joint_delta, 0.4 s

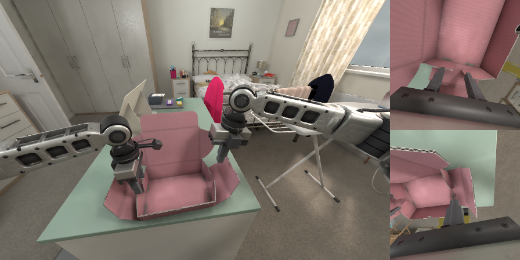R joints 88 44 -81 105 96 -89 58, 432 -142 146, 0 17 -98, 4 -98 -17, 0. L joints 82 40 -86 107 84 -89 -20, 425 132 81, 2 -4 -100, -100 -5 -2, 48. Torso joints 363. Base. Head -8 32. Camera 127 -13 458, 84 -12 -53, -14 -99 0

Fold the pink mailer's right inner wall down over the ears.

R448628529485534533352540 L487496490493496508499503 T499 B500500500
